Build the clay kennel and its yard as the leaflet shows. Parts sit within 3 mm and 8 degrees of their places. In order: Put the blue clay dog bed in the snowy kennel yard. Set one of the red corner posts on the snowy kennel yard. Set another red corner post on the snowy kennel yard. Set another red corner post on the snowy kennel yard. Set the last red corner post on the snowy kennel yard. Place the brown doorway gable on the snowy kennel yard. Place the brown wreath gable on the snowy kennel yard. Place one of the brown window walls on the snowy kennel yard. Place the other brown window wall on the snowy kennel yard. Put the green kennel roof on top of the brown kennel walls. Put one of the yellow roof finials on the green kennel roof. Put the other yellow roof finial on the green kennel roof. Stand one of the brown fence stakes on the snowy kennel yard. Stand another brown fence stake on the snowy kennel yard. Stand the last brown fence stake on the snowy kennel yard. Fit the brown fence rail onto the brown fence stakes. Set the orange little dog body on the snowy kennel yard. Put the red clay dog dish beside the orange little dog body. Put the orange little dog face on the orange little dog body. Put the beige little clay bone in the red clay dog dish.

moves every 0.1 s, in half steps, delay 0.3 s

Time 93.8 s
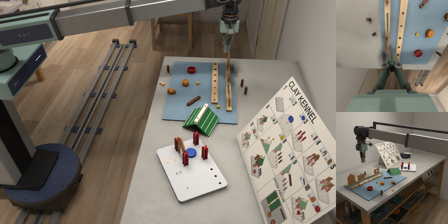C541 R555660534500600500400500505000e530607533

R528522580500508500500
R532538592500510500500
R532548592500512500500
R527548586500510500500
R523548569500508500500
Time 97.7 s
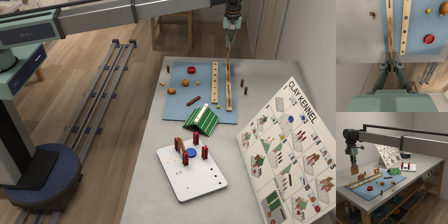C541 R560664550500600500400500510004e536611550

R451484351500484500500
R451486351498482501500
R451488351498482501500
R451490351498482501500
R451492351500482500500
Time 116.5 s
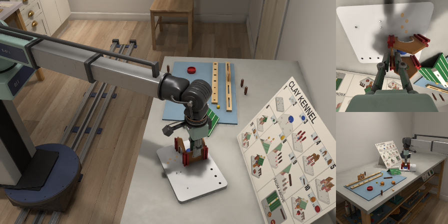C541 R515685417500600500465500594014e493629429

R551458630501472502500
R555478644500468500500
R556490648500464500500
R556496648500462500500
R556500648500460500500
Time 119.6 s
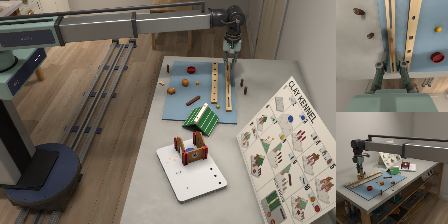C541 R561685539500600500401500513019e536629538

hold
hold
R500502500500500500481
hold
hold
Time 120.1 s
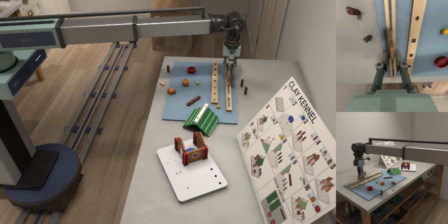C541 R561691539500600500401500513019e536634538

hold
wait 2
R500474500
R498448497
R490422478500504500500
R476412451500510500500
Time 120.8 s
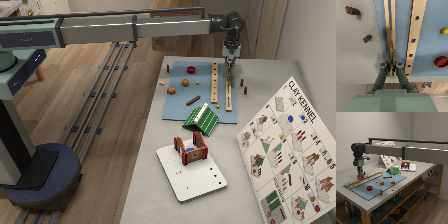C541 R561691539500600500401500513004e536634538

R459422416500518500500
R444434390500526500500
R436452372500534500500
R433462367500538500500
R432470362500542500500
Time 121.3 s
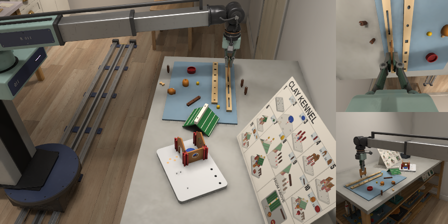C541 R558677532500600500402500518004e533621532

R431474361500544500500
R431480361500546500500
R431482361498548501500
R429484362498548501500
R431486361498548501500
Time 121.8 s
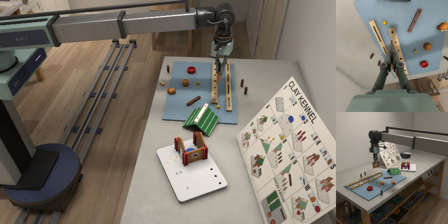C541 R544668504500600500410500544004e519614506

R430488359500548500500
R430490359500548500500
R430496359500546500500
R429500362498542501500
R434508368498538501500
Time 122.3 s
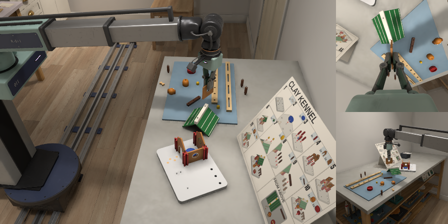C541 R529665474500600500431500573004e505611480

R439514379498532501500
R450524399500526500500
R459532419500518500500
R474536448500512500500
R485536471
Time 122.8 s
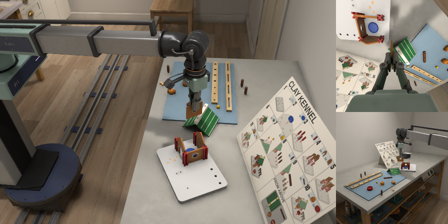C541 R514665445500600500457500590004e491611455

R495526489
R498516497
hold
hold
hold
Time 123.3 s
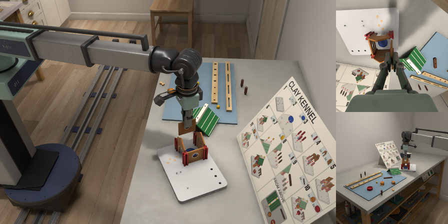C541 R509672434500600500465500594004e486617445

hold
R500504500497502499500
R502508499
hold
R500506500
R500504500
R500506500
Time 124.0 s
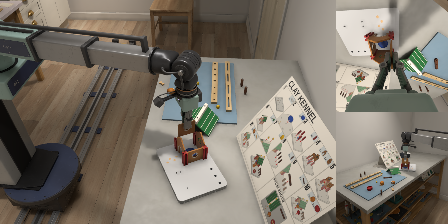C541 R509673434500600499465501594004e486619445

hold
R500506500
R500506500
R500506500
R500508500
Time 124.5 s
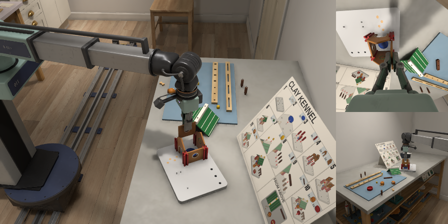C541 R509675434500600499466501594004e486620445

R500510500
R500514500
R500514500
R500514500
R500514500
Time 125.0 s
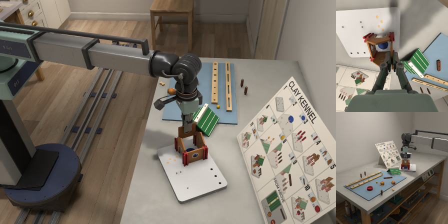C541 R509676434500600499466501594004e486621445

R500514500
R500514500
R500514500
R500514500
R500514500
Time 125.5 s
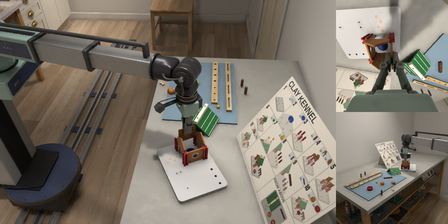C541 R509679434500600499466501594004e486624445

R500514500
R500514500
R500514500
R500514500
R500514500
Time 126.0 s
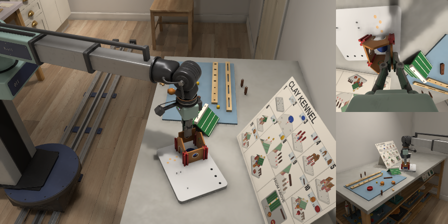C541 R509682434500600499466501594004e486626445

R498514501
R498514501
R501514502
R501514502
R500512500
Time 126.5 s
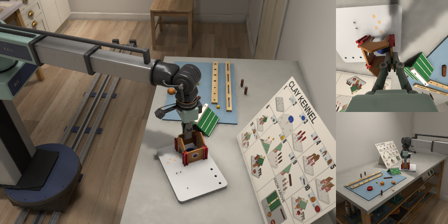C541 R509685434500600499466501594004e486629445

R500510500
R500506500
R500504500
R500502500
R500502500
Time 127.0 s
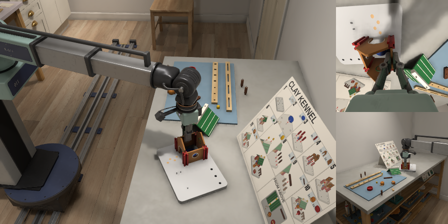C541 R509688434500600499466501594004e486632445

hold
hold
R500500500500500500510
R500500500500500500508
hold
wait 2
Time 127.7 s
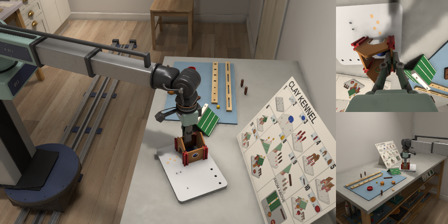C541 R509689434500600499466501594004e486632445

hold
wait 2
R500476500
R501448502
R505420511500494500500
R514410527502486499514
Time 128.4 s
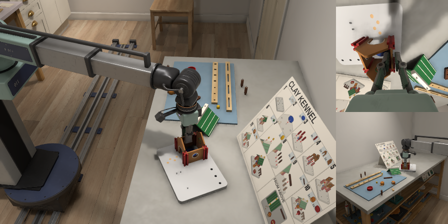C541 R509689434500600499466501594014e486632445

R531432559506464498500
R544464589509442499500
R552494605511426498500
R552510607509422496500
R546520599511428495500
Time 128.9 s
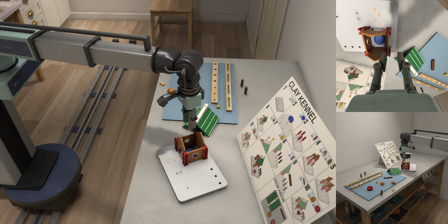C541 R512674440501600501454500589028e487620448

R541528588509440496500
R531536563507460495500
R521538541503476498500
R511530519
hold
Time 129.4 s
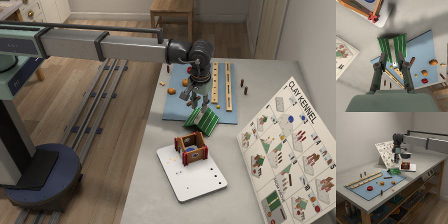C541 R522677461501600508416496555028e497621463

hold
hold
R498510501
R498522501
R499532503
R499532503
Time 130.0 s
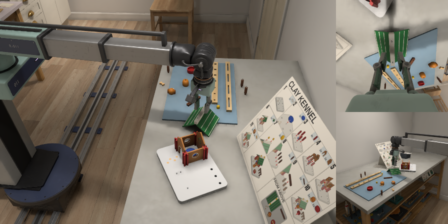C541 R524681465501600509413497549028e499626467

R499526503
R499518503
hold
hold
hold
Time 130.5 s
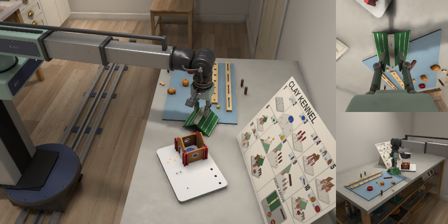C541 R524687465501600509413497549028e499631467

R500500500500500500481
hold
hold
hold
hold
hold
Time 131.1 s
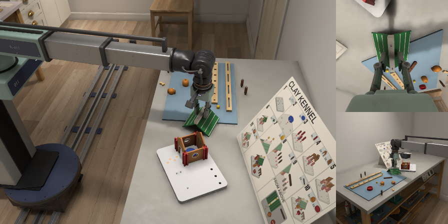C541 R524688466501600509413497549019e499632468

R500500500500500500495
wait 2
R500476500
R500452500
R499420498
R497400492500502500500
R492388471498512501500
R484388445497524502500
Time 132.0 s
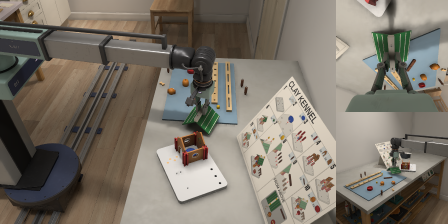C541 R524683465502600509413497549014e499629468

R476402415495540503500
R469424391493554505500
R464448377491566504500
R462468373489570505500
R465494381491566504500
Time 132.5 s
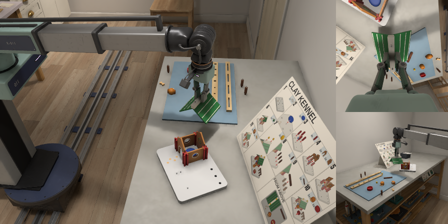C541 R521661456502600507422497562014e497609462

R468518393492556503500
R477540421494540502500
R485552447496524501500
R491552472
R497546488498504501500
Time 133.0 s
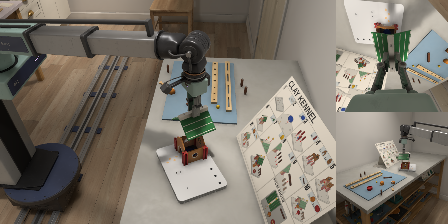C541 R514658431500600501458500591014e491604442

R498530497
hold
hold
hold
hold
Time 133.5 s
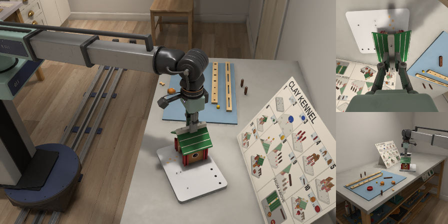C541 R512668426500600499465501594014e490613437

R500502500
R500506500
R500508500
R500508500
R500508500
R500510500
R500512500
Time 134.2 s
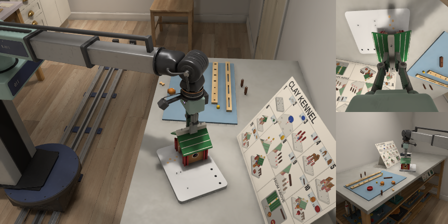C541 R512669426500600499465501594014e490614437

R500512500
R498514501
R498512501
R500512500
R500508500
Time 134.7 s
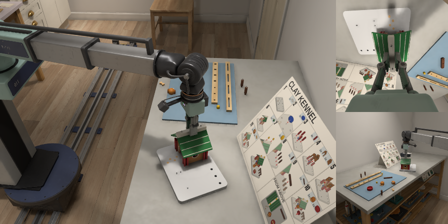C541 R512671425500600499465501594014e490616437

R500506500
R500504500
hold
hold
R500504500500500500510
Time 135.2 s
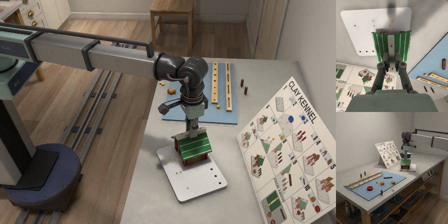C541 R512673426500600499465501594014e490618437

R500504500500500500508
hold
hold
hold
hold
hold
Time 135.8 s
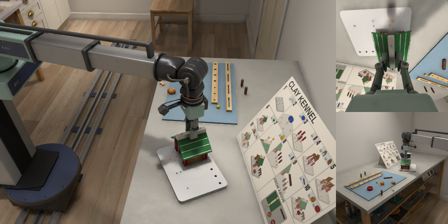C541 R512674426500600499465501594022e490619437

hold
R501472502
R504448509500498500500
R521444541500486500500
R539462578500472500500
R558492613500454500500
R565516630500444500500
R568534638500434500500
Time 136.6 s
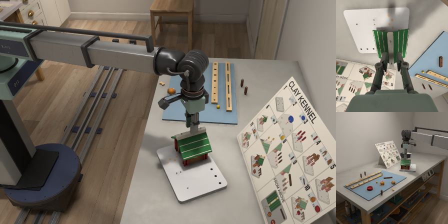C541 R513667427500600499463501593022e491613439

R569546639501432502500
R569552639503430501500
R568558638503432501500
R566562632502436499500
R562564622502444499500
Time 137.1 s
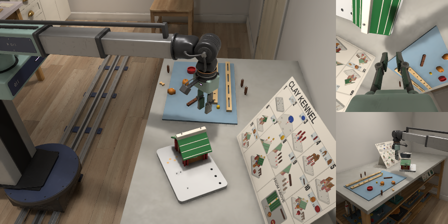C541 R526670454500600499429501571022e503616462

R552568605500456500500
R541568584500468500500
R527564557500480500500
R515556533502488499500
R507536514
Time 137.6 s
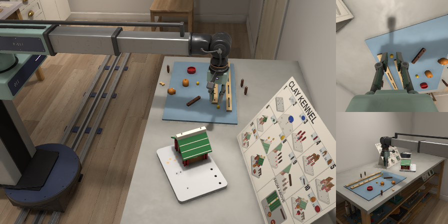C541 R540683481500600500406500533022e516627486

hold
hold
hold
R500514500
R500528500
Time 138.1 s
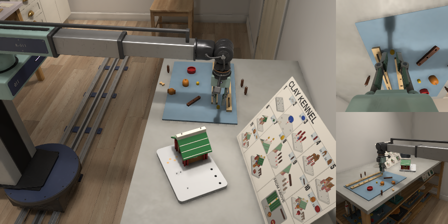C541 R544694489500600500403500524022e519637493

R500534500
R500528500
hold
R500508500
hold
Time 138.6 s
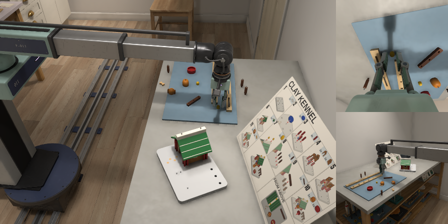C541 R544697489500600500403500524022e519640493

R500502500500500500488
hold
hold
hold
hold
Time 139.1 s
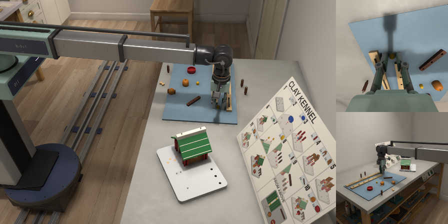C541 R544699489500600500403500524022e519642493

R500500500500500500496
R500500500500500500505
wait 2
R494478492
R488456482
R473436458
R460428435500498500500
R448428410
R438428395501496502500
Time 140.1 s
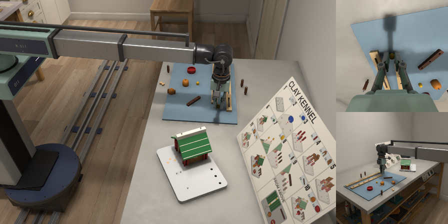C541 R543697487500600500403500524013e518639492

R432432384
R428434382500496500500
R428438382498496501500
R427440380498494501500
R429444379
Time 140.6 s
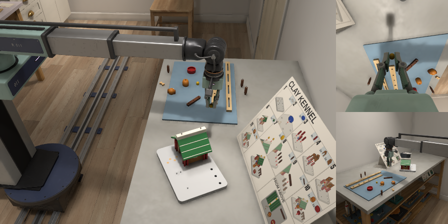C541 R532681469500600501402500522013e508626475

R429446379500496500500
R431454385500496500500
R436462393500496500500
R445474406
R453488421498498501500
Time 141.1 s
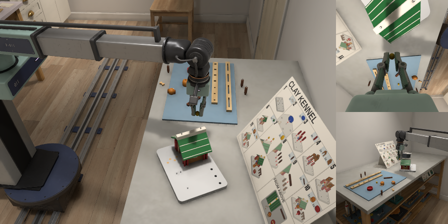C541 R517669444500600500402500519013e494614453

R466506443
R479520466
hold
R497512495
hold
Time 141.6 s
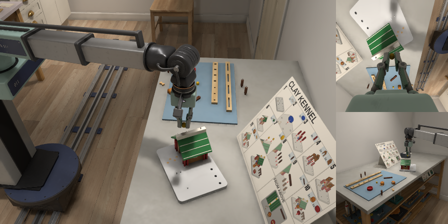C541 R505664424500600500401500517013e483610436

hold
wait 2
R500504500
R500508500
R500508500
R500506500
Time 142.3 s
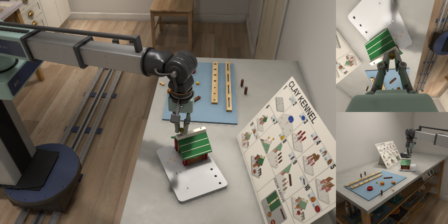C541 R504666422500600500401500517013e482612434

R500506500
R500506500
R500506500
R500506500
R500506500
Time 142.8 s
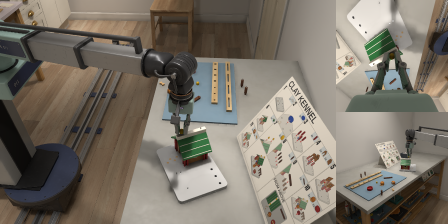C541 R504668422500600500401500517013e482613434

R500506500
R500506500
hold
R500504500
R500504500
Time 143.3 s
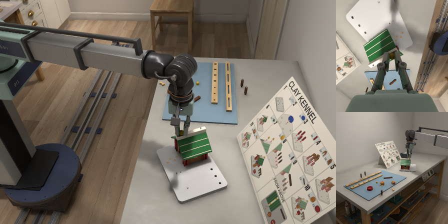C541 R504669422500600500401500517013e482615434

hold
hold
hold
hold
R500502500500500500510
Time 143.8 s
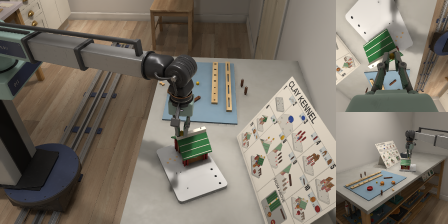C541 R504670422500600500401500517013e482615434

R500502500500500500508
hold
hold
hold
hold
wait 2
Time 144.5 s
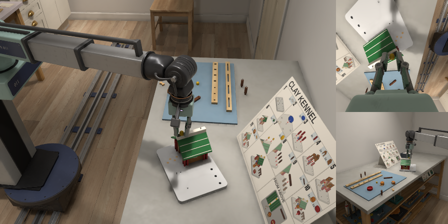C541 R504670422500600500401500517022e482616434

R501474504
R503452512500498500507
R510446546500492500500
R516460586500484500500
R524486624500478500500
R528504643500472500500
R529518652500468500500
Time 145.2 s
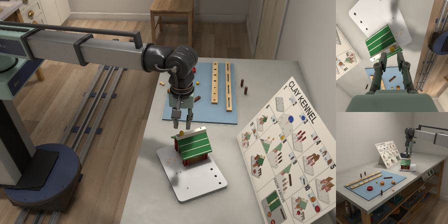C541 R505663427500600500401500514029e483610436

R529526652500466500500
R528530653502464499500
R529534652503462501500
R529536652503462501500
R529538652500462500500
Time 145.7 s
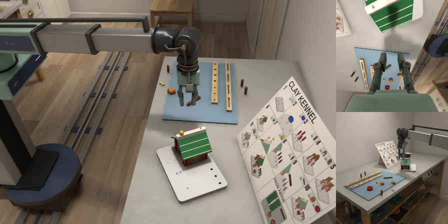C541 R511665457500600499400500493029e487611463

R529540652500462500500
R529542652500462500500
R530546649500464500500
R529546648502466499500
R525550643502470499500
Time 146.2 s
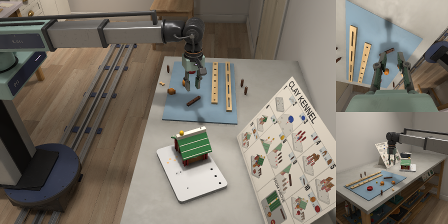C541 R517673489500600500406500465029e492617491

R525554636502474499500
R522556616500478500500
R520554596500482500500
R513554564
R507550539
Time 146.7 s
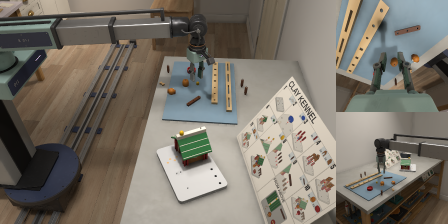C541 R523684520500600500417500445029e498627518

R502534518502498499500
hold
hold
R500500500
hold
